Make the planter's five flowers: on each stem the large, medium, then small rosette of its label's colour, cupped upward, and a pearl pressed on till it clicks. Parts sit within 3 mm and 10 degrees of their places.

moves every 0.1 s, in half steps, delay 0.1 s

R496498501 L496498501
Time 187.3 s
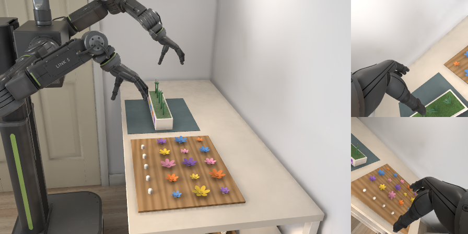C525 R465594482500600500598500521081t513490603i518589604m503590605r489590602l476588586e382583446 L497592580500600500402500479081t513510603i518411604m503410605r489410602l476412586e426536635

Lm500501500
Li498500500m500516499r500509501l500502501
Li497500500m500537488r500536496l502520506
R499498503 Li496500500m501546468r502553473l505545497
Li497500500m502534464r502542457l506551473
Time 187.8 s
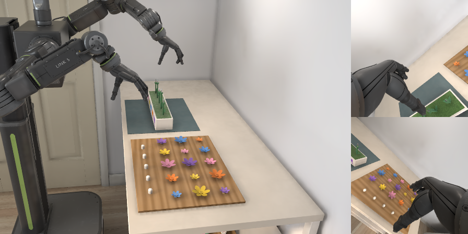C525 R465594481500600500598500521081t513490603i518589604m503590605r489590602l476588586e382583446 L496592580500600500402500479072t513510603i515411604m503440598r489436601l478426591e426536635

Lm501514474r502519463l503531461
Lr501503482l502509469
Lm500501494l500500489
Li500501500r500499496l500499496
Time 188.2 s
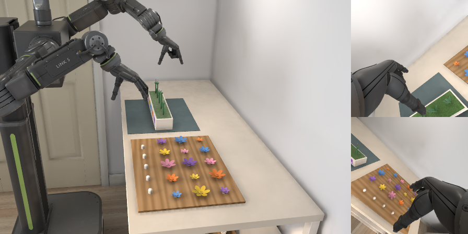C525 R465594482500600500598500521081t513490603i518589604m503590605r489590602l476588586e382583446 L496592580500600500402500479061t513511603i513411604m505463566r492467559l482468553e426536635

L487500504t500494501i500506501l500499498
L470500506t500491500i499510497
L444498508t500489495i500511491
L420498512t500487488i500509488
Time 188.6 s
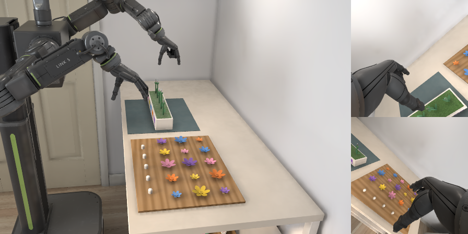C525 R465594482500600500598500521081t513490603i518589604m503590605r489590602l476588586e382583446 L494592580500600500402500479047t513503604i512422605m505464563r492466556l482467550e426536636

L405496513t500489488i500506490e466464537
L401498514t500497499i500502500m500500499r500500499l500500499e463464536
L412498513t500500498i500500497r500500499l501500500e467468528
L430498511t500499498i500500499
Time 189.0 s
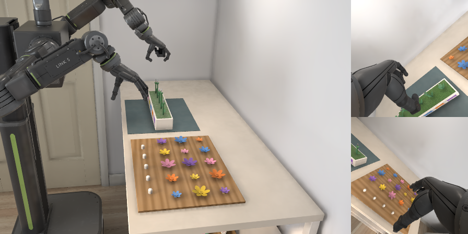C525 R465594482500600500598500521081t513490603i518589604m503590605r489590602l476588586e382583446 L480592582501600500402501479033t513492595i513430595m505464562r492466555l482467550e421530642

L452498508t499496498i500503498m500500499r500500499l500500499
L474500505t500500499i500501498m500500501r500500501l500501500
Lt500500499i500500499m500500501r500500501
Lt500498499i500502500m500500499r500500499l500500499
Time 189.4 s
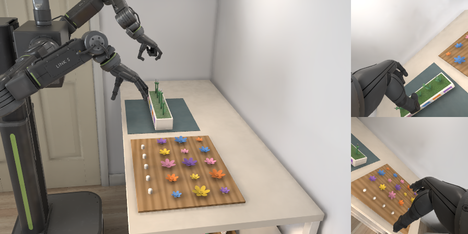C525 R465594482500600500598500521081t513490603i518589604m503590605r489590602l476588586e382583446 L473592583500600500402500479030t513490593i513432592m505464562r492466555l482467550e417527645

Lt500499498i500500499m501500500r499500500l500499500
Li500500499r500500501
Lm500500501r500500501l500500501
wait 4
L495498504
hold
hold
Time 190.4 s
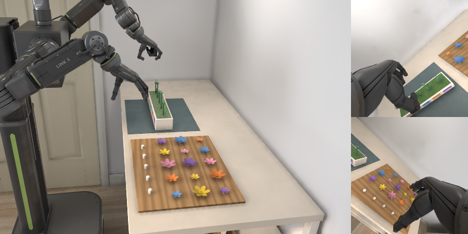C525 R465594482500600500598500521081t513490603i518589604m503590605r489590602l476588586e382583446 L473592583500600500402500479029t513490591i513432591m505464563r492466556l482467550e417527645

hold
L496498501
B500498500
B501493499
B502485497
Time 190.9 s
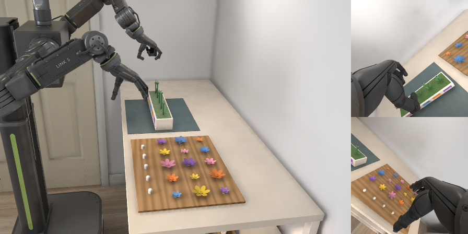C525 R465594482500600500598500521081t513490603i518589604m503590605r489590602l476588586e382583446 L473591583500600500402500479029t513490591i513432591m505464563r492466556l482467550e417527645

B504477496
B505469495
B505462494
B506456493
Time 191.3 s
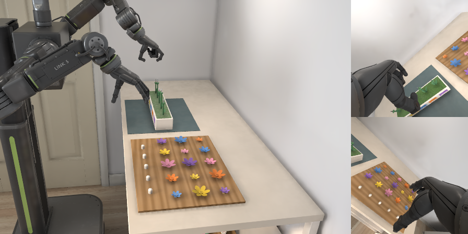C525 R467594473500600500598500520081t513490603i518589604m503590605r489590602l476588586e384583438 L476591575500600500402500480029t513490591i513432591m505464563r492466556l482467550e421527636

B507451492
B508446492
B508442491
B508439490
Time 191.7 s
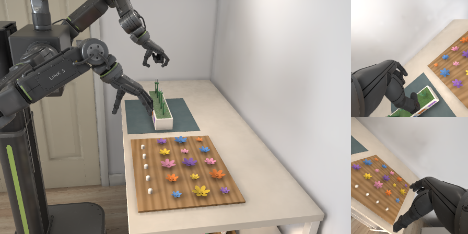C525 R471594451500600500598500518081t513490603i518589604m503590605r489590602l476588586e388583419 L482591553500600500402500482029t513490591i513432591m505464563r492466556l482467550e429527616

B509437489
B509435490
B509435490
B508436490
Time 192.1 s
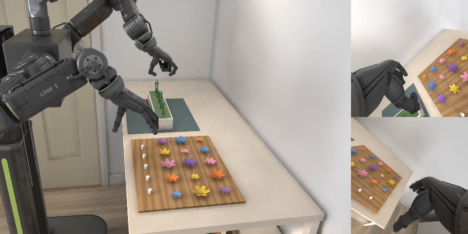C525 R477594423500600500599500515081t513490603i518589604m503590605r489590602l476588586e392583393 L491591525500600500401500485029t513490591i513432591m505464563r492466556l482467550e439527590

B509438490
B508441490
B508445491
B507449492
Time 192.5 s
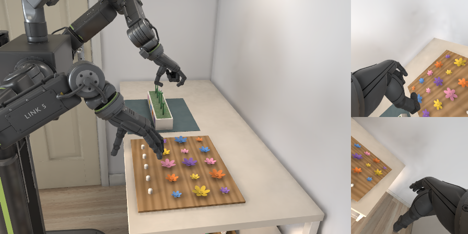C525 R481594396500600500599500512081t513490603i518589604m503590605r489590602l476588586e396583368 L498591496500600500401500488029t513490591i513432591m505464563r492466556l482467550e448527563

B507454493
B506460493
B505467494
B503474496
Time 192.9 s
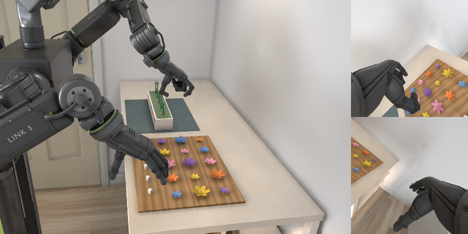C525 R484594374500600500600500510081t513490603i518589604m503590605r489590602l476588586e398583349 L503591475500600500400500490029t513490591i513432591m505464563r492466556l482467550e454527543

B502482498
B501490499
hold
hold
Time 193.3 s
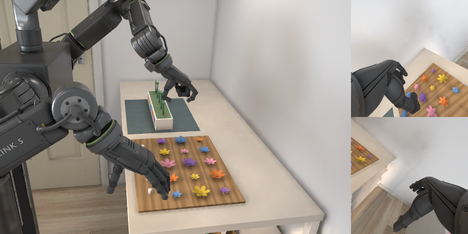C525 R485594366500600500600500509081t513490603i518589604m503590605r489590602l476588586e399583341 L505591466500600500400500491029t513490591i513432591m505464563r492466556l482467550e457527534

hold
hold
hold
hold
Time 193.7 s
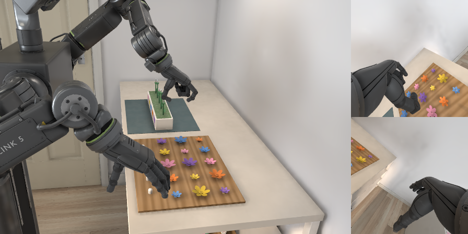C525 R485594366500600500600500509081t513490603i518589604m503590605r489590602l476588586e399583341 L505591467500600500400500491029t513490591i513432591m505464563r492466556l482467550e457527534

hold
hold
L497504505
L501512508500502500500
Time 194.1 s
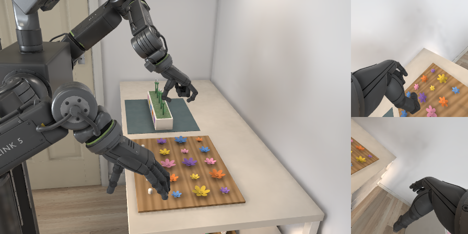C525 R485594366500600500600500509081t513490603i518589604m503590605r489590602l476588586e399583341 L505591466500600500400500491029t513490591i513432591m505464563r492466556l482467550e457527534

L504528513500504500500
L510544522500508500500
L514568535500514500500
L519586544500518500500
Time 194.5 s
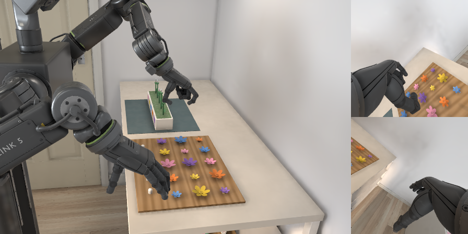C525 R485594366500600500600500509081t513490603i518589604m503590605r489590602l476588586e399583341 L506595468500600500400500493029t513490591i513432591m505464563r492466556l482467550e458529535

L522602552500524500500e524554545
L525612555500528500500e522560547
L526618557500530500500e521566550
L526620559499532498500e520572548
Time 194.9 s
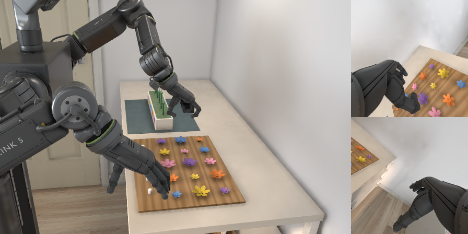C525 R485594366500600500600500509081t513490603i518589604m503590605r489590602l476588586e399583341 L509610475499600501400499505029t513490591i513432591m505464563r492466556l482467550e461537542

L524620559499530498500e518576547
L524620557499530498500e515588552
L522614554500524500500e513598551
L521608550500520500500
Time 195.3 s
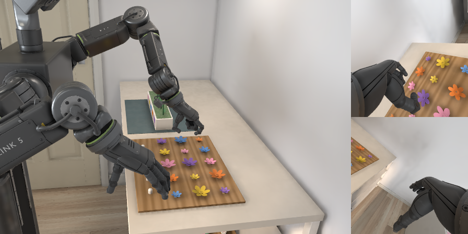C525 R485594366500600500600500509081t513490603i518589604m503590605r489590602l476588586e398583341 L514629484500600500402500522029t513490591i513432591m505464563r492466556l482467550e465549550

L516592541500514500500e505586534
L513576532e503578527
L507552521
L504532513
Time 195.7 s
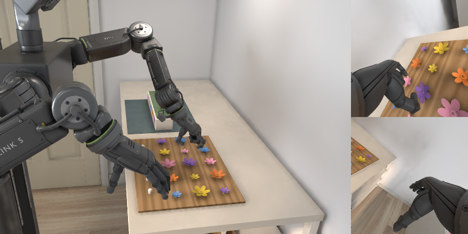C525 R485594366500600500600500509081t513490603i518589604m503590605r489590602l476588586e398583341 L517645490499600501405499531029t513490591i513432591m505464563r492466556l482467550e466563556

L500516506
hold
hold
hold
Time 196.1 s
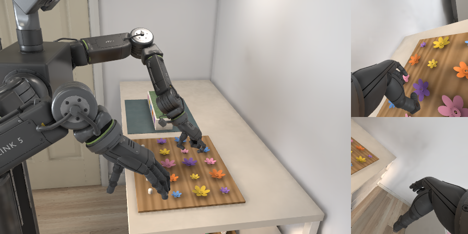C525 R485594366500600500600500509081t513490603i518589604m503590605r489590602l476588586e398583341 L518650492500600501405499531029t513490591i513432591m505464563r492466556l482467550e466568557

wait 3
L497510503
L497522503
L497538503500498500500
L497548503
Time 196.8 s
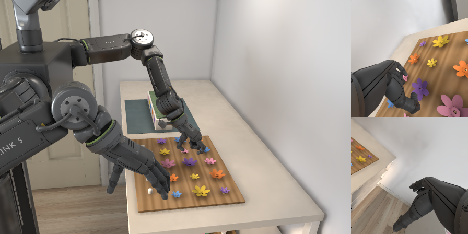C525 R485594366500600500600500509081t513490603i518589604m503590605r489590602l476588586e398583341 L518652492500600501405499531029t513490591i513432591m505464563r492466556l482467550e466569557

L497548503
L497546503
L496536501
L496526501
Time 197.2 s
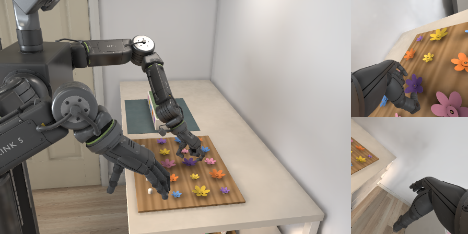C525 R485594366500600500600500509081t513490603i518589604m503590605r489590602l476588586e398583341 L518660492499600501405499530029t513490591i513432591m505464563r492466556l482467550e467574557

Le503508495
hold
hold
hold
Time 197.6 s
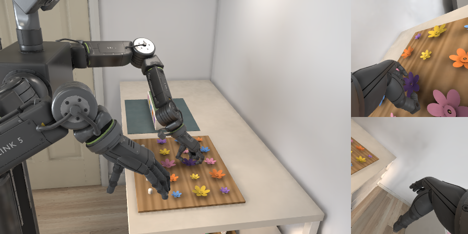C525 R485594366500600500600500509081t513490603i518589604m503590605r489590602l476588586e398583341 L518662492500600501405499530029t513490591i513432591m505464563r492466556l482467550e467577556

hold
Lt501495500i501505500
L501500502
Lt500495500i500505500
Lt500497500i500505500
hold
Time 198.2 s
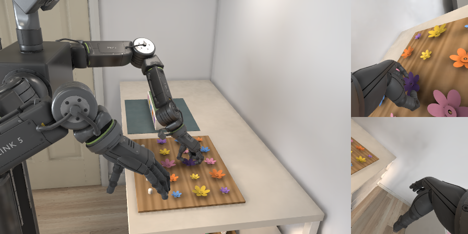C525 R485594366500600500600500509081t513490603i518589604m503590605r489590602l476588586e398583341 L518662492500600501405499530022t514485591i514436591m505464563r492466556l482467550e467577556

Lt500498500
hold
Lt500497500
Lt500499500
Lt500497499i501505499m500500498r500500498l501500499
L498498501m500500497l501500498
L498496501t500496499r500500497
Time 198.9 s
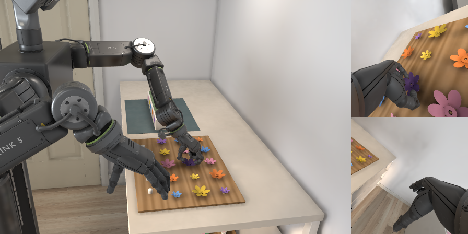C525 R485594366500600500600500509081t513490603i518589604m503590605r489590602l476588586e398583341 L518662492500600501405499530021t514484591i514438592m505464562r492466555l482467550e467577556

L498492501m500500497l500500498
L497488503
L496478508m500500497r500500498l500500498
L492466515
